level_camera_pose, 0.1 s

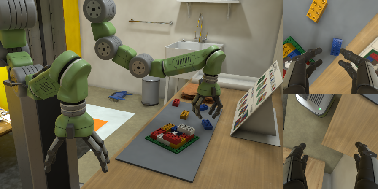R -161 406 564, 0 100 0, 100 0 2, 126, tips 18 -74 147, 18 74 147, -18 74 147, -18 -74 147. L 288 455 1002, -1 100 0, 98 1 19, 45, tips 18 31 146, 18 -30 147, -18 -31 147, -18 30 146. Base. Camera 1333, 1 35 94, 100 -2 0
R460601391500600500600500502126t500500500i500500500m500500500r500500500 L572614500499600500598501519045t500500500i500500500m500500500r500500500 B500500500

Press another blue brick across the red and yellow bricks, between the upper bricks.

R460602391 L576618503500600500600500507045t500499500r500501500
